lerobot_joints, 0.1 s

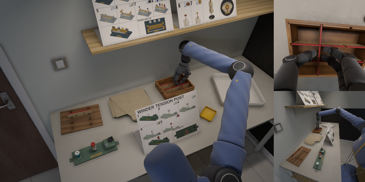R joints 120 45 -137 69 -73 32 20, 884 -583 58, 0 7 -100, -1 100 7, 17, tips 0 -20 176, 15 20 178, -15 18 178. Torso joints 502. Base. Camera -87 212 1184, 64 -28 -71, -40 -92 0
{"j1.pos": 120.0, "j2.pos": 44.5, "j3.pos": -136.8, "j4.pos": 68.8, "j5.pos": -72.7, "j6.pos": 31.7, "j7.pos": 19.9, "grip.pos": 11, "thumb_x.pos": 0.0, "thumb_y.pos": -20.0, "thumb_z.pos": 176.4, "index_x.pos": 15.2, "index_y.pos": 20.4, "index_z.pos": 178.1, "middle_x.pos": -15.2, "middle_y.pos": 18.3, "middle_z.pos": 177.7, "t1.pos": 502.0, "forward.pos": 0.0, "left.pos": 0.0, "turn_left.pos": 0.0}

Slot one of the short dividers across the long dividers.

{"j1.pos": 121.4, "j2.pos": 44.1, "j3.pos": -137.1, "j4.pos": 69.0, "j5.pos": -73.6, "j6.pos": 32.4, "j7.pos": 19.9, "grip.pos": 10, "thumb_x.pos": 0.0, "thumb_y.pos": -19.9, "thumb_z.pos": 175.6, "index_x.pos": 15.2, "index_y.pos": 19.3, "index_z.pos": 178.1, "middle_x.pos": -15.2, "middle_y.pos": 19.2, "middle_z.pos": 177.6, "t1.pos": 501.7, "forward.pos": 0.0, "left.pos": 0.0, "turn_left.pos": 0.0}
